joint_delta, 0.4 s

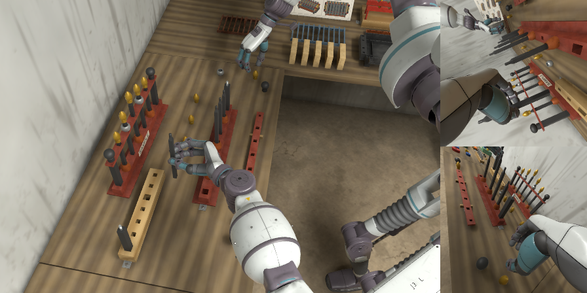R joints 34 119 -62 105 12 24 73, 409 -702 115, 0 0 -100, 93 38 0, 34, tips 21 31 153, 33 85 155, 9 85 155. L joints 101 28 -97 108 -15 -23 9, 747 -201 216, 92 -35 -20, 35 94 -1, 7, tips 22 -44 153, 33 -71 155, 9 -71 154. Torso joints 453. Camera 724 554 1172, -9 -63 -77, -99 15 0

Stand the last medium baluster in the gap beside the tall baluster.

R501501499500500500500501t500500500i500500500m500501500 L502426478566521366478493t501486495i499508498m499507497
